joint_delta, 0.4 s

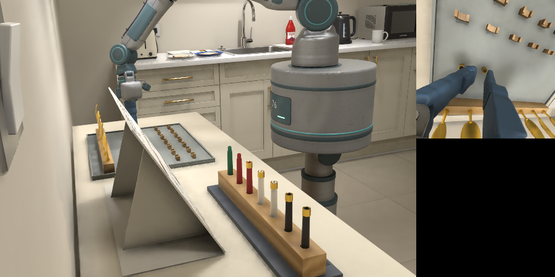R joints 26 64 75 16 47 -37, 623 -228 57, -1 23 -97, 0 97 23, 19. Torso joints 275. Base. Camera 785 1216 444, -28 -91 -30, -95 30 -4

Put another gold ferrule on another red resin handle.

R490524504510472498500 B500500500
